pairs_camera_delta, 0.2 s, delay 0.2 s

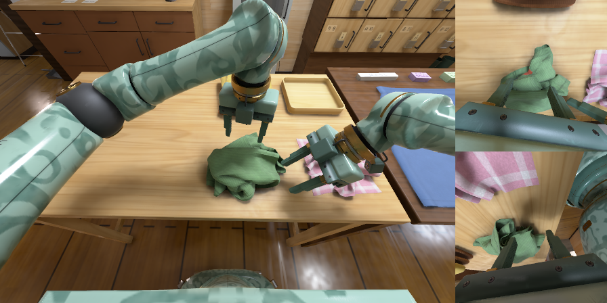R 148 55 386, -59 50 64, 7 82 -57, 60. L 42 -44 415, 0 58 82, 97 21 -15, 70. Base. Head 0 55. Camera 410, 0 -57 -82

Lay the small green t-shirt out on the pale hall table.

R: position x=+0 y=+0 z=+0 | L: position x=-2 y=+14 z=+23 rotation rx=+0.5 ry=+0.0 rz=+0.0 grip=-4 | base forward=+0 left=+0 turn_left=+0.0
